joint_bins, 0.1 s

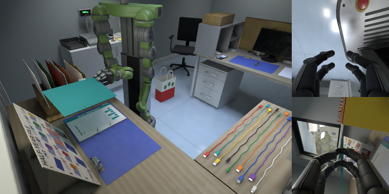R joints -60 2 41 63 60 82 43, 546 148 1078, 96 -18 20, 15 -23 -96, 0, tips 18 -5 146, 18 5 145, -18 6 145, -18 -5 145. L joints 2 -24 9 45 156 58 -115, 42 226 404, -33 11 -94, -26 -97 -2, 29, tips 18 23 146, 18 -22 147, -18 -22 147, -18 22 147. Torso joints 662. Base. Camera 1228 860 1576, -73 -41 -55, -49 87 1

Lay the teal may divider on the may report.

122 136 121 119 125 146 131 0 128 128 128 128 128 128 128 128 128 128 128 128 128 128 128 128 128 128 128 59 128 128 128 128 128 128 128 128 128 128 128 128 128 128 128 128
